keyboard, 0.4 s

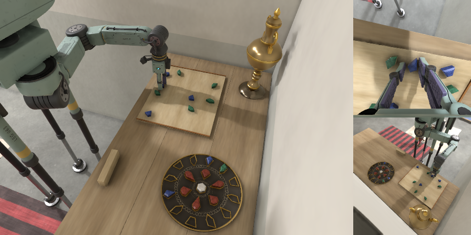R -71 759 861, 0 100 0, 12 0 99, 32. Base. Camera 794, 0 76 65, 100 0 0

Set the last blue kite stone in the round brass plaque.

> x32
